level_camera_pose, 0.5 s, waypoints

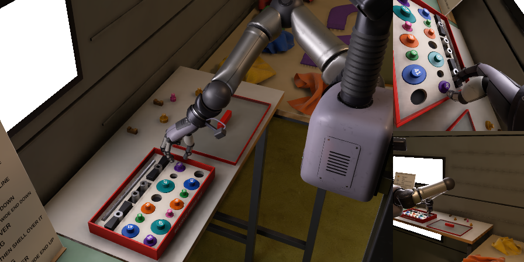R -44 862 1001, 0 100 0, -99 0 -13, 23, tips 13 22 104, 20 57 106, 5 58 105, -8 34 55. Base. Camera 914, 0 61 79, 100 0 0
R489715500500600500401500487023t500500500i500500500m500500500r500500500 B500500500

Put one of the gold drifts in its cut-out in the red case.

R478713548500600500401500514023
